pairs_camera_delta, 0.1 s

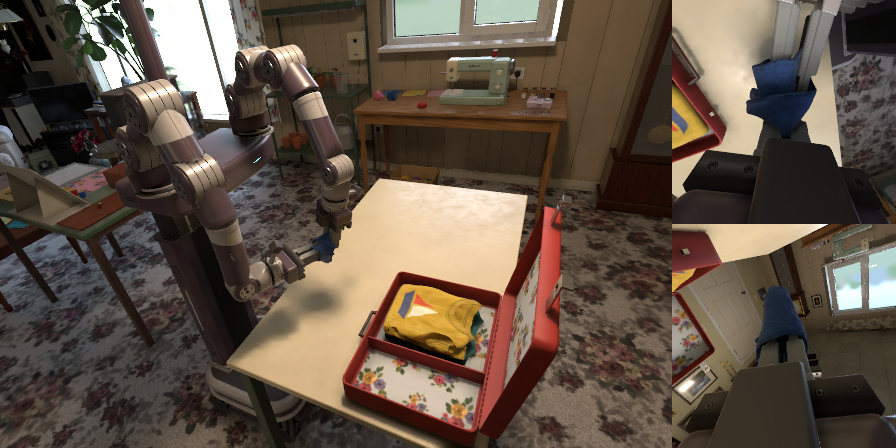R -44 67 994, 81 -35 47, -58 -50 64, 12. L -12 50 1013, -7 79 60, -58 -52 62, 13. Base. Camera 770, -11 -83 -54

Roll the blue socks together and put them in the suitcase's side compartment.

R: position x=+0 y=+0 z=+0 grip=+1 | L: position x=+2 y=-1 z=+1 rotation rx=-0.1 ry=+0.2 rz=+0.1 grip=-2
